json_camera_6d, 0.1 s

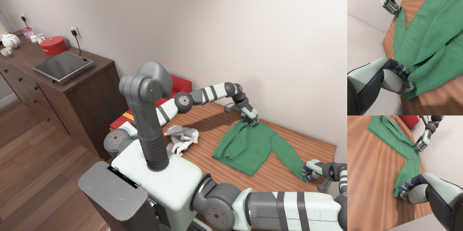R 540 248 901, 10 71 70, -27 -66 70, 0, tips 14 40 101, 19 48 106, 4 46 105, -10 40 103. L 377 35 1146, 9 60 80, -84 -39 38, 24, tips 12 -21 104, 18 -58 105, 3 -58 105, -11 -58 102. Base. Camera 863, -11 -73 -67
{"right": {"position": [0.540, 0.248, 0.901], "rotation": [-0.958, 0.257, -0.127, -0.270, -0.661, 0.700], "gripper": 0.000, "thumb": [0.014, 0.040, 0.101], "index": [0.019, 0.048, 0.106], "middle": [0.004, 0.046, 0.105], "ring": [-0.010, 0.040, 0.103]}, "left": {"position": [0.377, 0.035, 1.146], "rotation": [-0.538, 0.703, -0.465, -0.838, -0.387, 0.385], "gripper": 0.024, "thumb": [0.012, -0.021, 0.104], "index": [0.018, -0.058, 0.105], "middle": [0.003, -0.058, 0.105], "ring": [-0.011, -0.058, 0.102]}, "base": [0.000, 0.000, 0.000]}

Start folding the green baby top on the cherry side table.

{"right": {"position": [0.540, 0.250, 0.902], "rotation": [-0.958, 0.256, -0.128, -0.270, -0.659, 0.702], "gripper": 0.000, "thumb": [0.016, 0.060, 0.090], "index": [0.016, 0.029, 0.097], "middle": [0.004, 0.038, 0.101], "ring": [-0.010, 0.040, 0.103]}, "left": {"position": [0.376, 0.034, 1.147], "rotation": [-0.538, 0.703, -0.465, -0.838, -0.387, 0.384], "gripper": 0.018, "thumb": [0.012, -0.026, 0.104], "index": [0.018, -0.055, 0.105], "middle": [0.003, -0.054, 0.105], "ring": [-0.011, -0.053, 0.102]}, "base": [0.000, 0.000, 0.000]}
